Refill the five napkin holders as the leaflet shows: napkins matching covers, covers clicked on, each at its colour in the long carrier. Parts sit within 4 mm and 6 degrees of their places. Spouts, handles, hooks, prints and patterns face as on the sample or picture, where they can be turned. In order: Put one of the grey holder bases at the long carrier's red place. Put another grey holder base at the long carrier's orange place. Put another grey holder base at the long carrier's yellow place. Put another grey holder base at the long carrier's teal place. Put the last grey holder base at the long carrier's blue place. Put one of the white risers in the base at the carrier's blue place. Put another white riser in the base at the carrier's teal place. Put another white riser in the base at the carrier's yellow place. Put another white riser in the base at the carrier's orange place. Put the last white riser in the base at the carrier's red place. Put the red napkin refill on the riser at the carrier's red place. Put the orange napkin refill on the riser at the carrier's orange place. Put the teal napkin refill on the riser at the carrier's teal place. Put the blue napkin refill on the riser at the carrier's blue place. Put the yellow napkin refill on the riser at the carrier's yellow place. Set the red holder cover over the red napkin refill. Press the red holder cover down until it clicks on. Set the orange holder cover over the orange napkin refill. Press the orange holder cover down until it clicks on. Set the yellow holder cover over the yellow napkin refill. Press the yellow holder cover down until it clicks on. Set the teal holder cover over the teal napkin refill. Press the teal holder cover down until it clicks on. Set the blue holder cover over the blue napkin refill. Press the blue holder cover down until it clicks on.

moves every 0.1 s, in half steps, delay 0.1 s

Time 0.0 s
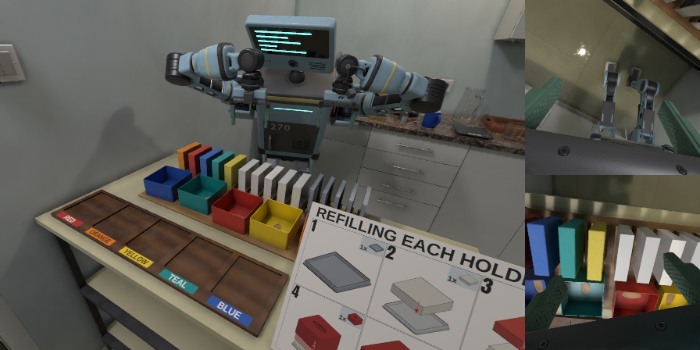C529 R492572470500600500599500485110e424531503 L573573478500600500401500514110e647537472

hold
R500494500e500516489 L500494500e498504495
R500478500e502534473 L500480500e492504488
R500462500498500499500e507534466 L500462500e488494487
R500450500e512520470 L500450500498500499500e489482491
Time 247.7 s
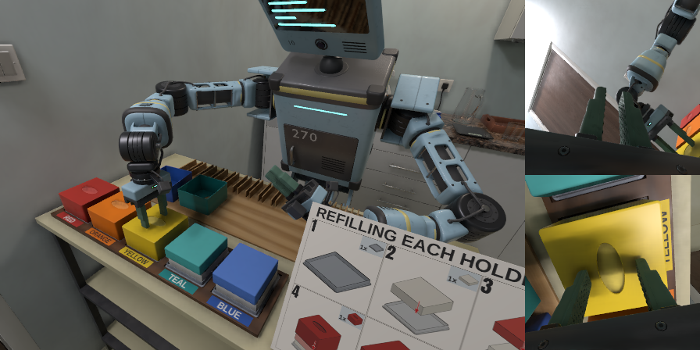C529 R431613385500600500453500412051e429548462 L508570382423447534466580549017e626586365

R543430479
R555440470
R555452470
R541470480
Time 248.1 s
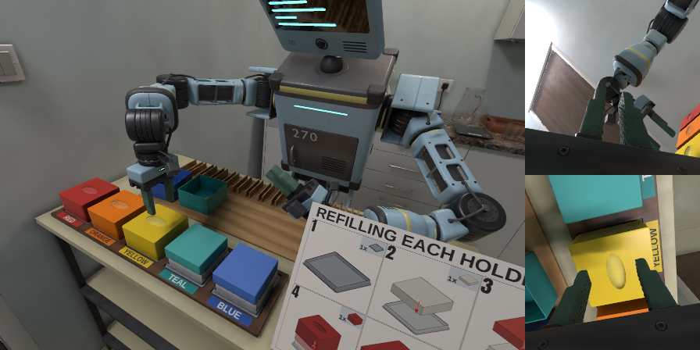C529 R441599380500600500453500412051e431542458 L508570382423447534466580549017e626586365

R522484489
hold
hold
hold
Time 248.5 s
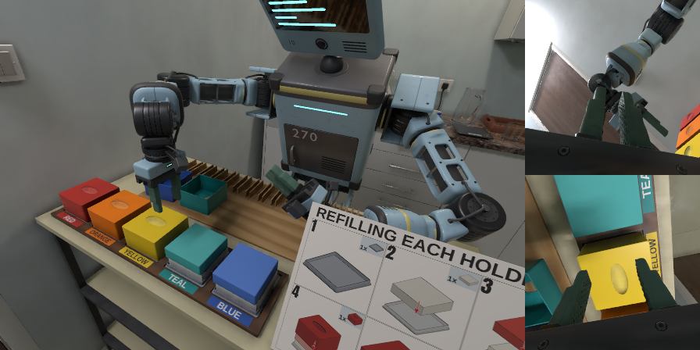C529 R445595378500600500453500412051e433540454 L508570382423447534466580549017e626586365

hold
B499497500
B497491500
B495485500
B494479499
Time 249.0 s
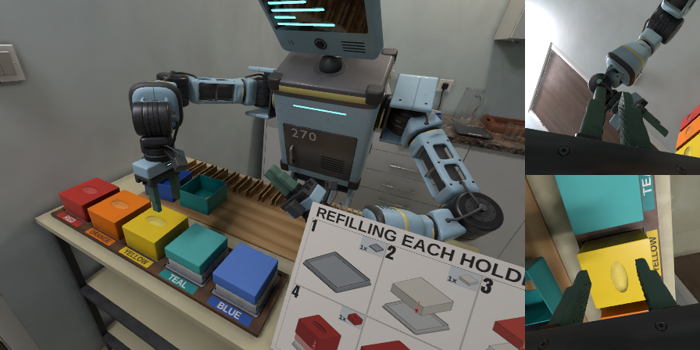C529 R443595380500600500453500412051e432540456 L507570383423446534466580549017e625586366

B493474499
B491470499
B490467500
B490465500
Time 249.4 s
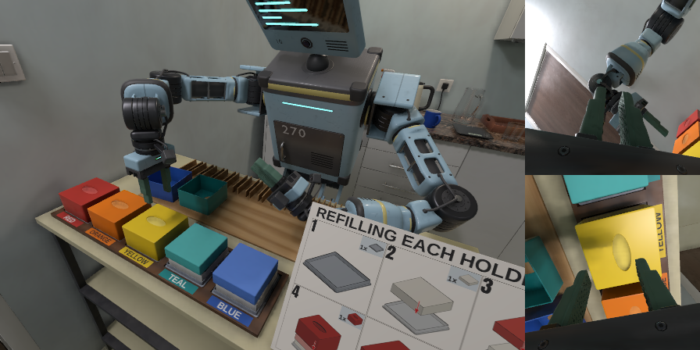C529 R434596389500600500453500412051e424540464 L498570392423447534467580549017e617586373

B490465499
B490465499
B490467499
B491470500
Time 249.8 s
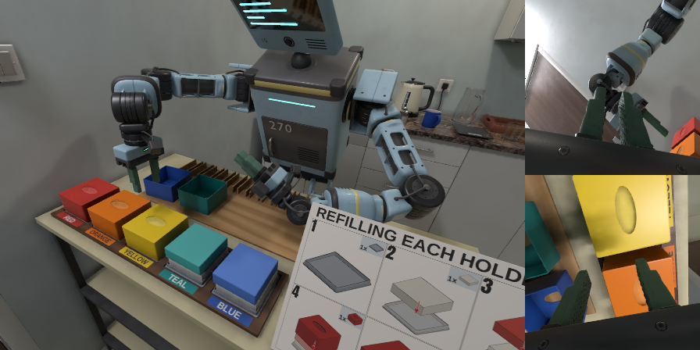C529 R423595400500600500453500412051e412540475 L486570403423447534467580549017e606586384

B492473499
B494478499
R501500498 B495483500
B497489500
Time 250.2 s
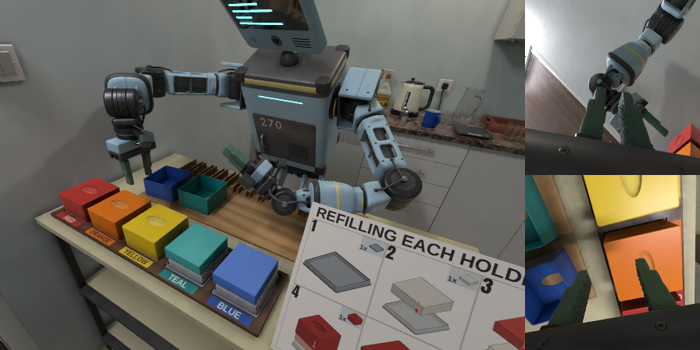C529 R414595409500600500453500412051e403540484 L478570412423447535467580549017e597586393

hold
hold
hold
hold
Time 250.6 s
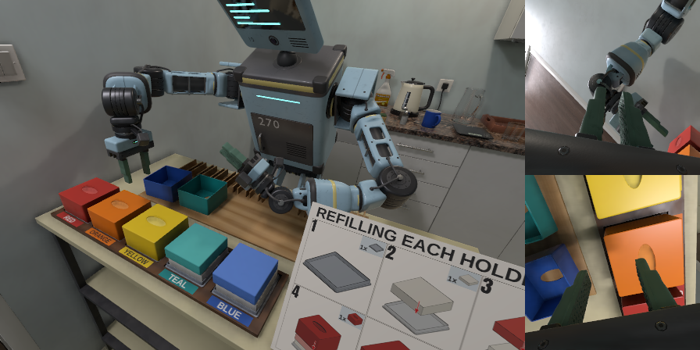C529 R413595410500600500453500412051e401540486 L477570413423447535467580550017e594586395

hold
R515498506 L514494503
R534494512 L533484503
R563490521500498500500 L561472503
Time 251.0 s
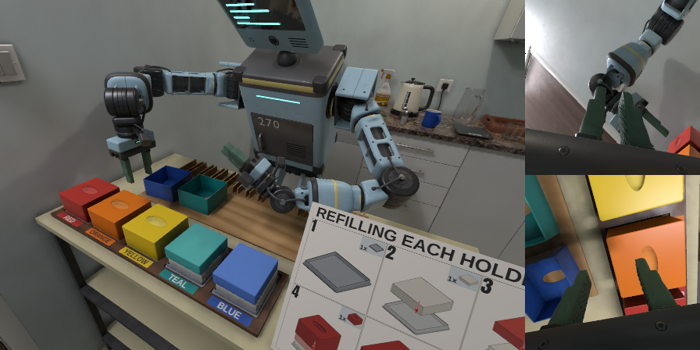C529 R415595410500600500453500412051e401540486 L478569413423447535467580550017e596586395

R587488531500496500464 L586462507
R602494535500496500500 L600456510
R604502536500496500500 L600454510e597450517
R592518533501496498500 L586460507
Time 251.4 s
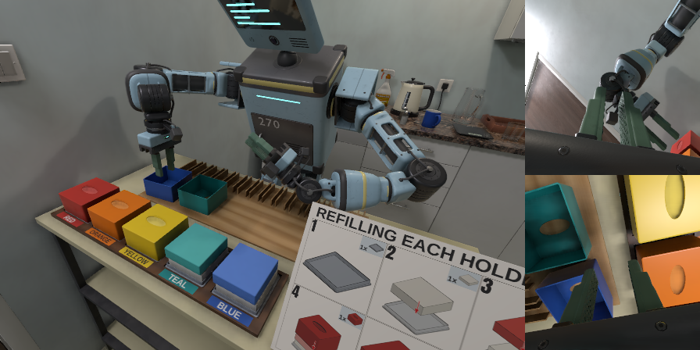C529 R434594417499600499455499411029e401539487 L497561414423447534467580550017e613580397

R574530525 L567468505
R546540514 L538482502
R521544506500498500500 L515494500
R506532502 L504498501
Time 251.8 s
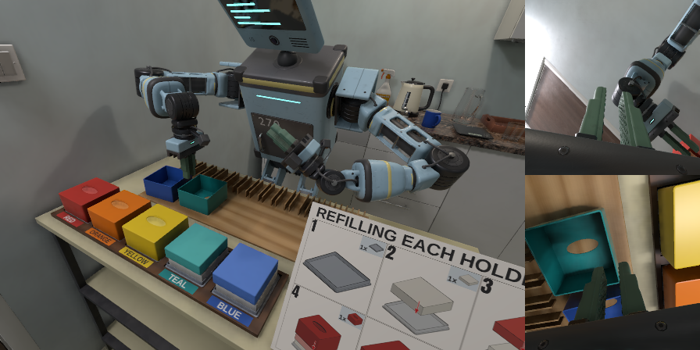C529 R448600421500600500456500410015e403541484 L509555415423447534467580550017e627572401

R502514501
R500504500 L500500500
hold
hold
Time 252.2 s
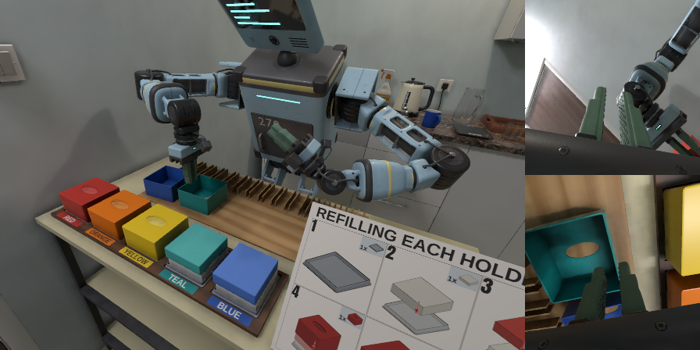C529 R448604421500600500457499410015e403544483 L509555415423447534467580550017e627572401

hold
R500510500 L504508495503500497500
R500522500 L512518487511498494500
R498536499502500501500e501510496 L520536476520496489500
R498544499 L526550467528494485540
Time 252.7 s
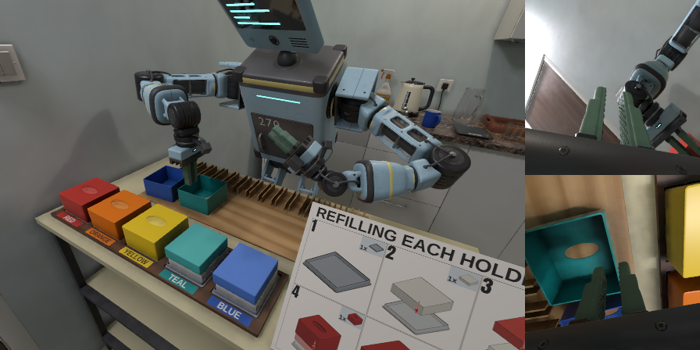C529 R448606421500600500457500410015e403545483 L510557414421447532468579552017e629571402

R500548500 L531562461533494483540
R500546500 L534568460535494482534
R498542499 L534578460533494481500
R500536500 L532584459533494483500e521496517
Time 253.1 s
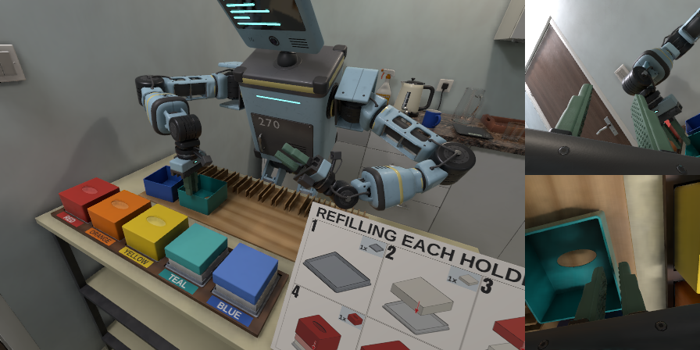C529 R448616421499600500457500410015e403549482 L517569406414452517475569568052e636571407

R500524500 L524580462533494483500e510496508
R500514500 L513566467530494484500
L489538478523494486500
R500500500500500500484 L470512488517496490500
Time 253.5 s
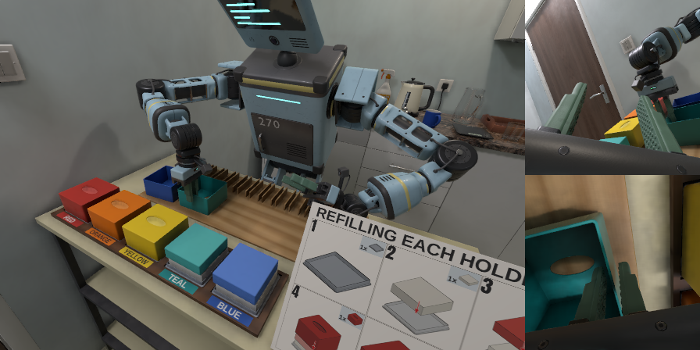C529 R448621421499600500457500410015e404552482 L522586398408461502479554582058e639570409

L470498494510498496500
L482496497505500498500
hold
R500500500 L497498501
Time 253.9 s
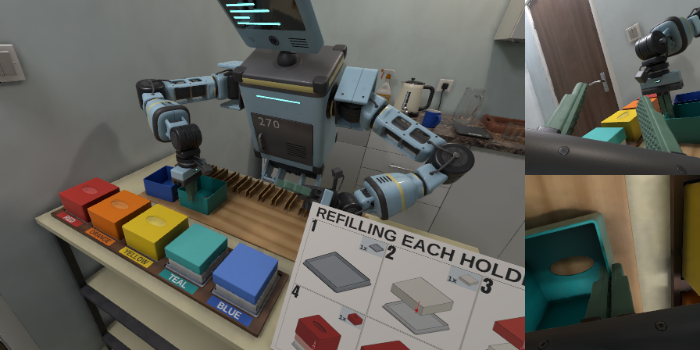C529 R448621421499600501457500410001e404552482 L517587397406465497480547586058e637572408

hold
R500498500
R500486500
R500468500
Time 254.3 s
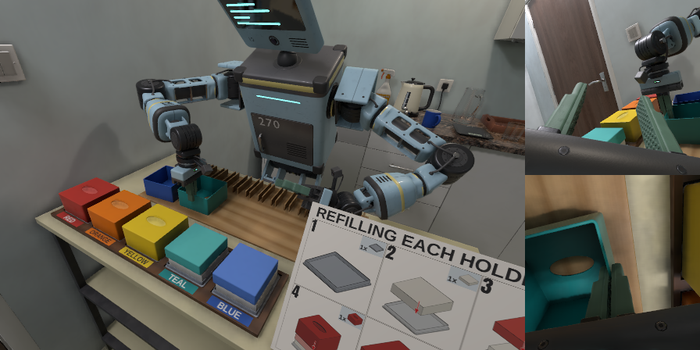C529 R448621421499600500457500410001e404552482 L516587397406466498480547586058e636572408

R500442500
R500418500
R501402498501500498500
R506402496502502494500e502452501
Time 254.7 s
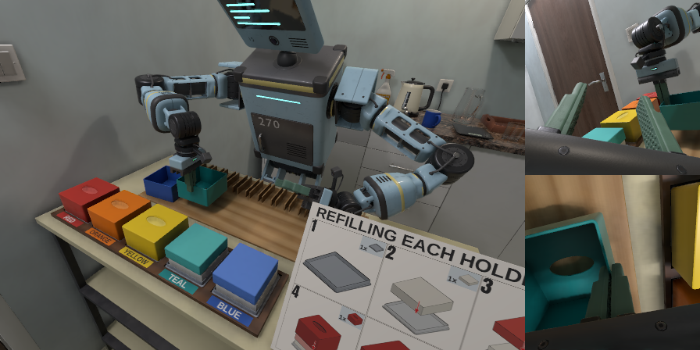C529 R448610421499600500457500410001e403546483 L516587397406465498480547586058e636572408

R518420488505504487500e507464492
R531446476508508480500e514484482
R541470467511512472500
R546482460511514468500
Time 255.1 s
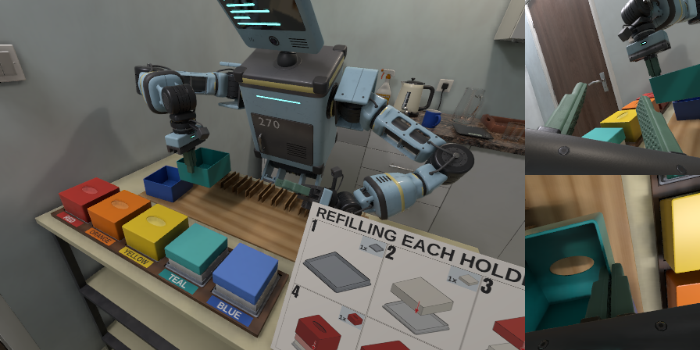C529 R451593418509600503454507411001e405539481 L516587397406465498480547586058e637572408

R549488459512514466500
R551486460512514464500
R551486460510516463500
R549488457510516465500
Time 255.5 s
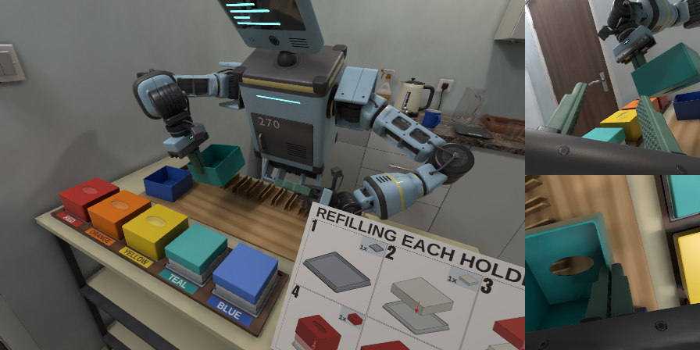C529 R462589410534594510449527418001e410543474 L516587397406466497480547586058e636572408

R549490457512514466500
R549494457512514466500
R549500457512516466500
R547502459510516463500
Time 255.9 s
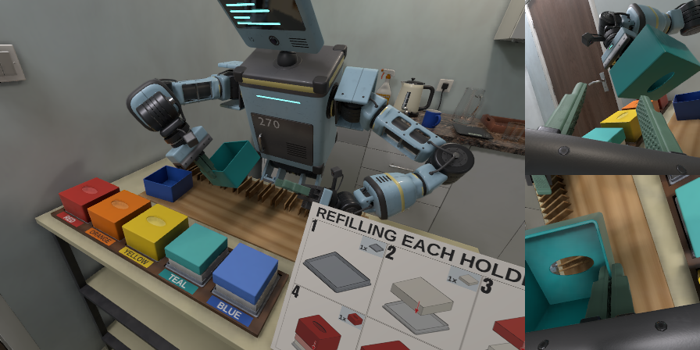C529 R472587401558581512450546427001e416550467 L516587397406466497480547586058e637572408

R547502459510514463500
R548502457512514466500
R548502455512516466500
R546502456512516466500
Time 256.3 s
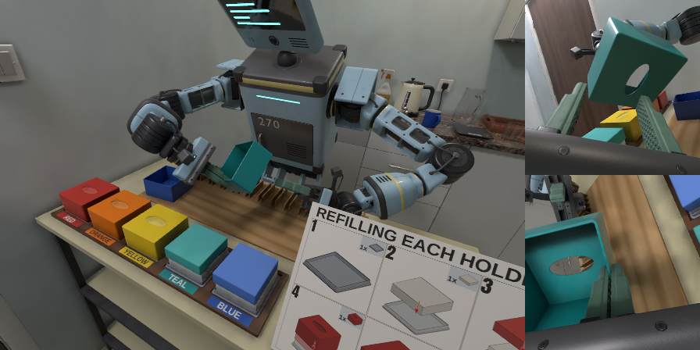C529 R483587391578562510457565437001e424558461 L516587397406466497480547586058e637572408

R541500458511514468500
R536496463509512471500
R531496471507510477500
R521496480505508483500
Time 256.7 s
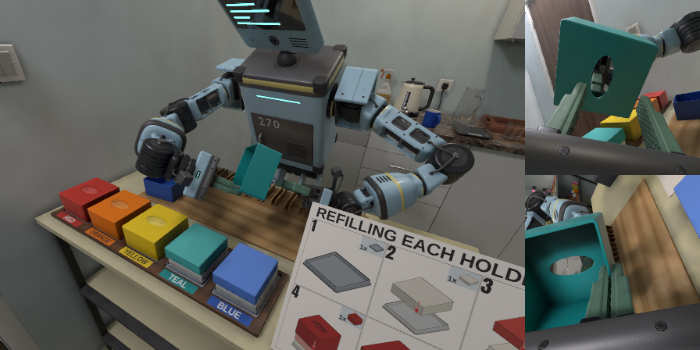C529 R492587382591541506468578447001e434564456 L516587397406466497480547586058e637572408

R510498491
hold
hold
R498500499
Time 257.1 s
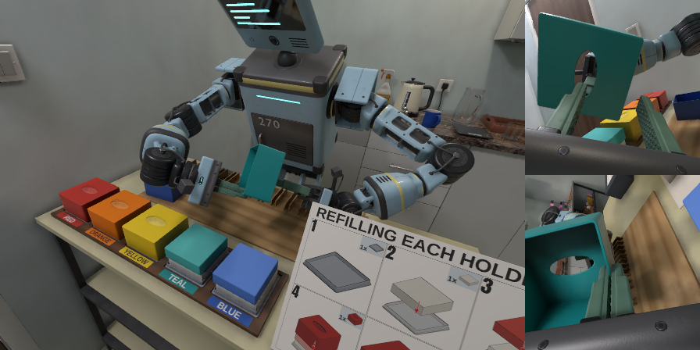C529 R495587380594534503472582449001e438566455 L516587397406465498480547586058e637572408

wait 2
L491496501
L480492501
L471488501501498498500
L465486501
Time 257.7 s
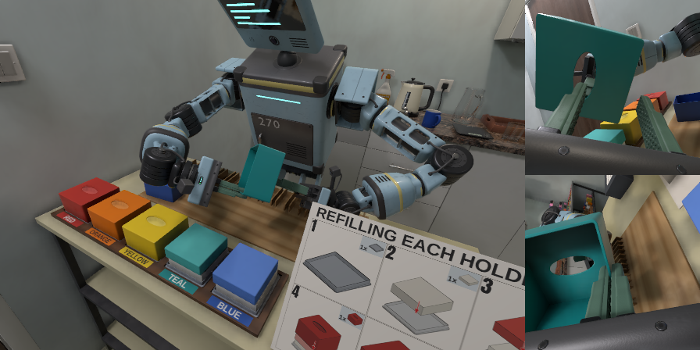C529 R495587380594534503472581449001e438566455 L514586397406465498480547586058e635573407

L467486502
L472488500
L481494499
L490498498
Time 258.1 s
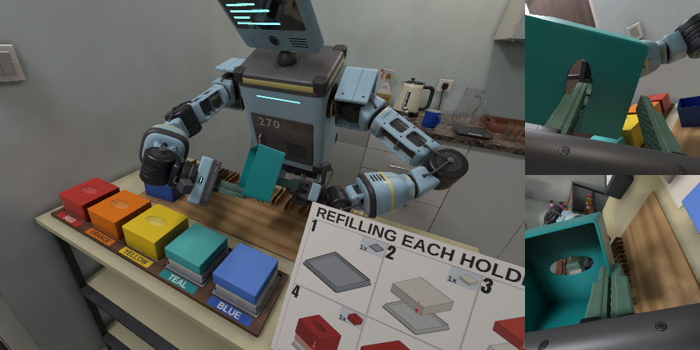C529 R494587380594534503472581449001e438566455 L508583397406466497480547586058e631576405

hold
hold
L500498500500500500485
hold
L500500500
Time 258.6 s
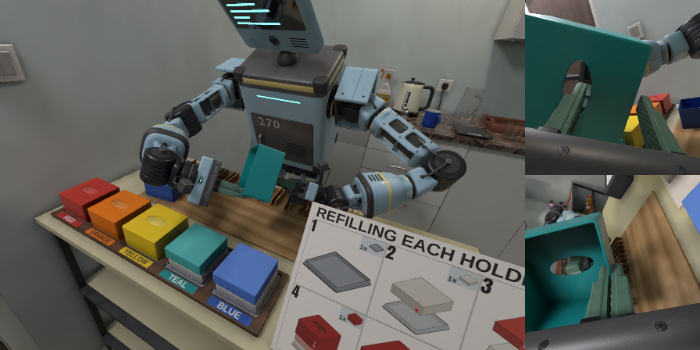C529 R494587380594534503472581449001e438566455 L506583397406466497480547586058e630576405

hold
hold
L500500500500500500493
L500500500500500500504
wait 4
R500500500500500500515
hold
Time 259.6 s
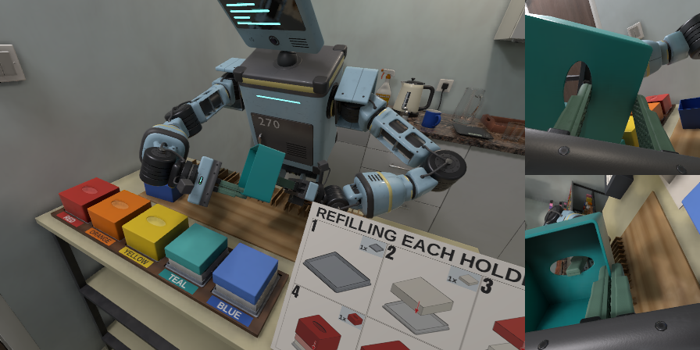C529 R494587380594534503472581449001e438566455 L506583397406466497480547586047e630576405

hold
hold
R494498500
R485494500
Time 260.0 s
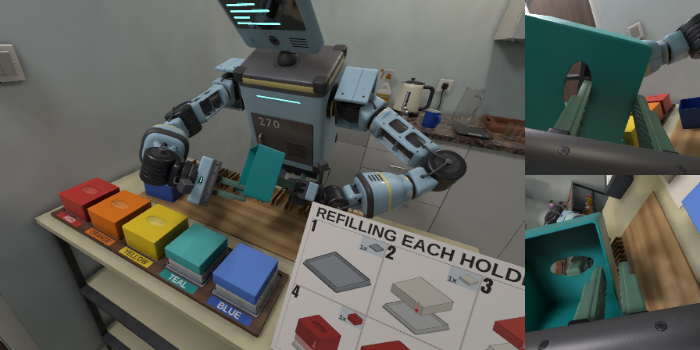C529 R494587380594534503472581449016e438566455 L506583397406466497480547586047e630576405

R466488499
R446482500502500501500
R436482509507502505500
R440486521512504513500
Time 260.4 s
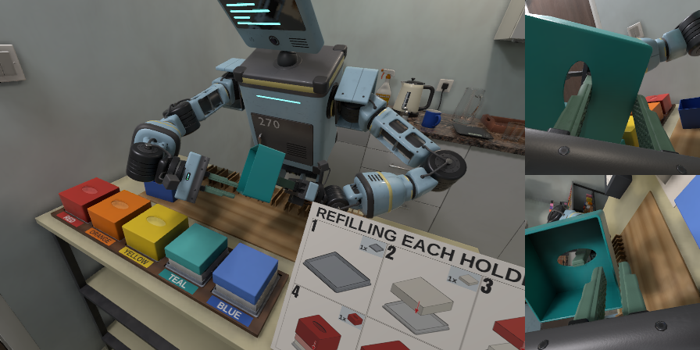C529 R486584380594535503472582450016e436564455 L506583397406466497480547586047e630576405

R446494537518504520500 L498500499501500498500
R453498548523506524500e435476538 L494500498501500492500
R455502553526508528500e435472543 L486500492500498483500
R454502555526508528500e443470540 L476502484498498473500
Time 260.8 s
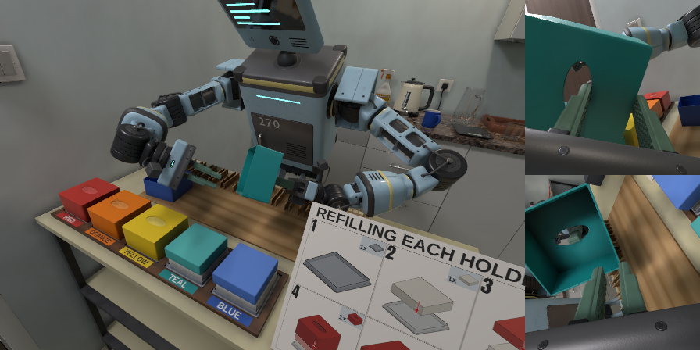C529 R474583388588548505457582463016e425560461 L505583396405470496482547586047e631576405

R454504555527508528500 L470504479499498465500
R454504555527508528500 L468504477500498461500
R463502548523506524500 L471502486501500466500
R475500531515504517500 L481500494500500478500e488554519
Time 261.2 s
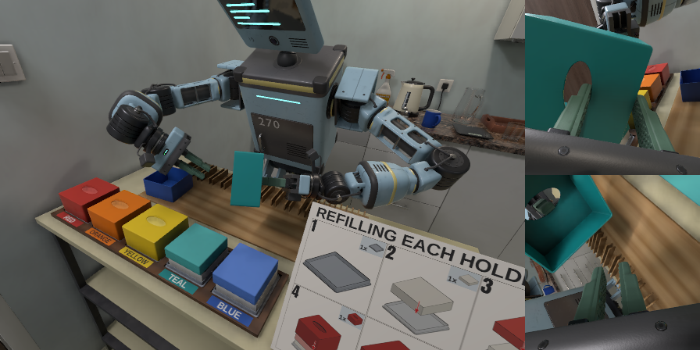C529 R465583400577563510439577483016e414553470 L499584392400495495493551586047e630573403

R484500519509502510500 L491502494499500487500e494574532
R487500516508502507500 L497504490500498489500e490556524
R487502516510502508500 L496500490500498489500e487532510
R487500516508502507500 L493500491498498488500
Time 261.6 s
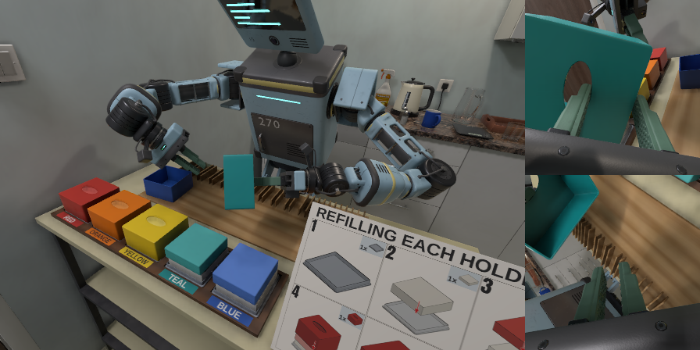C529 R461583405572568514432573490016e411550473 L497584390400506494499552586047e627584407

R486502518507502509500 L490502492499498487500
R475506531513504516500 L483502489500498478500
R462512545523506524500 L477500482500498468500
R454516555526508526500 L472502478500498461500
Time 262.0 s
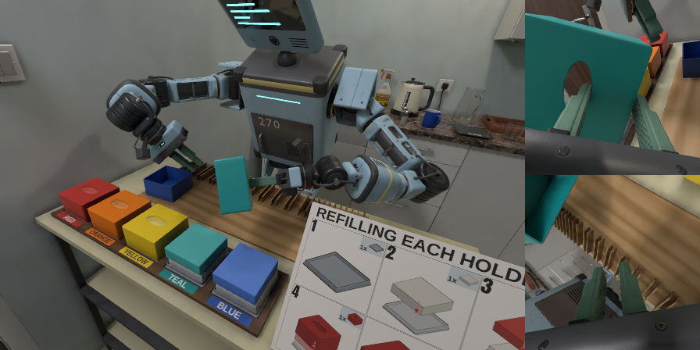C529 R457584410565574518425566498016e408548475 L494584388402520493505552585047e623587406

R453520557527508528500 L472504478500498461500
R453522557527508528500 L473506481499498461500
R453520557527508528500 L476508480499498459500
R453520559527508528500 L476512480499498459500
